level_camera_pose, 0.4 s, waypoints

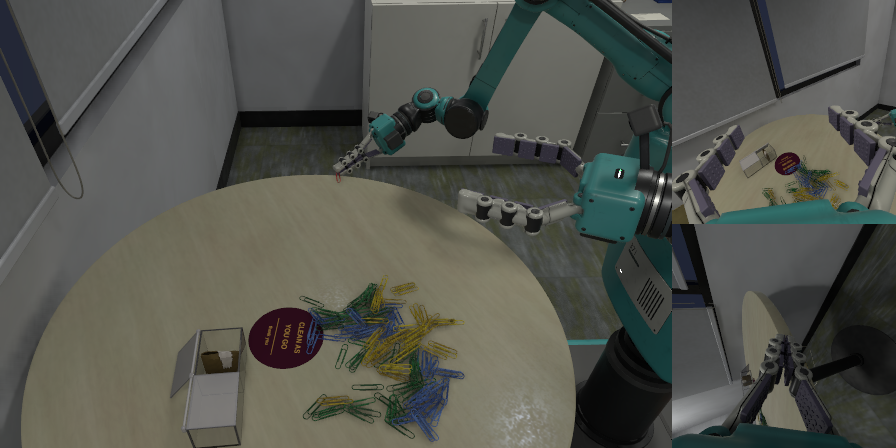R 7 694 1021, -81 44 -39, 46 89 3, 1. L 154 323 471, -87 9 49, 49 1 87, 116. Camera 703, -1 65 76, 100 1 0
R502674505419544461546589503001 L539581368413509549549501587116

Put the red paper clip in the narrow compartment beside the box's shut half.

R502668504419544461546589503000 L539581368413508549549501587116
